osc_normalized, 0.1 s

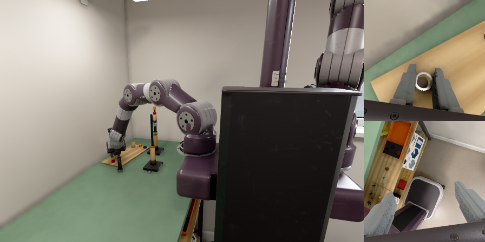R 286 -193 288, 24 36 -90, 51 -84 -20, 94. L 385 713 34, 51 44 -74, 65 -76 -1, 26. Base. Camera -539 104 504, 94 21 -25, 22 -98 0

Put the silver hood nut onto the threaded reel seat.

[0.000, 0.000, 0.000, 0.000, 0.000, 0.000, -1.00, -0.002, -0.002, 0.042, 0.000, 0.000, 0.000, 0.65, 0.000, 0.000, 0.000]
